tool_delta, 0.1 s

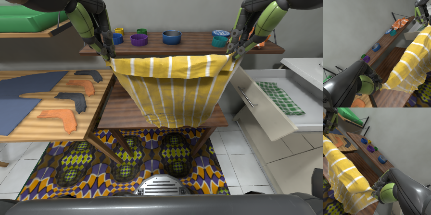R 173 112 267, -7 98 17, -34 -18 92, 0, tips 15 36 125, 22 50 125, 4 51 126, -13 48 122, -27 49 110. L -125 113 262, 8 98 17, -33 19 -93, 0, tips 13 -39 125, 22 -49 125, 4 -50 125, -13 -47 122, -27 -49 109. Base. Head -1 50. Camera 1326, 0 77 64, 100 0 0

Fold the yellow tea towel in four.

R503492495499500500500t505535483i496480490m501490494r500499500l500500500 L503508495501500500500t506464482i497518491m501509496r500500500l500499500 B456500499
